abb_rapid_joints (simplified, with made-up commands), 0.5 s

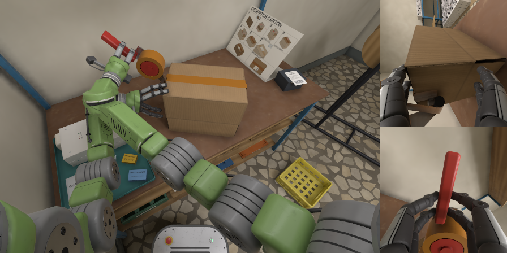R joints -50 49 19 30 -66 -66 133, 717 245 360, 100 -9 0, -5 -57 82, 16, tips 19 -14 146, 18 18 146, -18 11 145, -18 -21 147. L joints 18 19 29 50 113 -117 -44, 629 123 182, 24 -93 -29, -7 28 -96, 126, tips 18 74 147, 18 -76 146, -18 -77 146, -18 74 147. Torso joints 671. Base. Head 0 55. Camera 105 3 747, 57 0 -82, 0 -100 0
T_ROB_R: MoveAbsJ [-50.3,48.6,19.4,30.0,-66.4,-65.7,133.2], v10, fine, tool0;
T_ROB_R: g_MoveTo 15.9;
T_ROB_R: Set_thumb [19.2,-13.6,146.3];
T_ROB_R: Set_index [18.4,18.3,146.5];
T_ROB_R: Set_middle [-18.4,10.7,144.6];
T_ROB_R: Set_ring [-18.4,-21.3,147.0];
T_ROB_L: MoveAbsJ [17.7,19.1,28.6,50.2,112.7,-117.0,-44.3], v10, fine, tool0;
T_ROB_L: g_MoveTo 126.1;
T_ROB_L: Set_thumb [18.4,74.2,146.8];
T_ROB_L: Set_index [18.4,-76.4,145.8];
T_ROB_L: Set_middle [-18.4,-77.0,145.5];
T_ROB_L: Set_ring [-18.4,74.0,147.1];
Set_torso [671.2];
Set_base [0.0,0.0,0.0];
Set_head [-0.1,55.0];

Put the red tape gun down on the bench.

T_ROB_R: MoveAbsJ [-50.2,48.6,19.5,30.0,-66.5,-65.6,132.6], v10, fine, tool0;
T_ROB_R: g_MoveTo 1.1;
T_ROB_R: Set_thumb [18.2,8.4,135.2];
T_ROB_R: Set_index [18.4,-16.9,128.7];
T_ROB_R: Set_middle [-18.4,-17.3,127.6];
T_ROB_R: Set_ring [-18.4,16.3,128.3];
T_ROB_L: MoveAbsJ [17.5,19.0,28.1,50.1,111.3,-116.5,-45.1], v20, fine, tool0;
T_ROB_L: g_MoveTo 122.0;
T_ROB_L: Set_index [18.4,-58.5,151.3];
T_ROB_L: Set_middle [-18.4,-67.7,148.5];
T_ROB_L: Set_ring [-18.4,74.0,147.2];
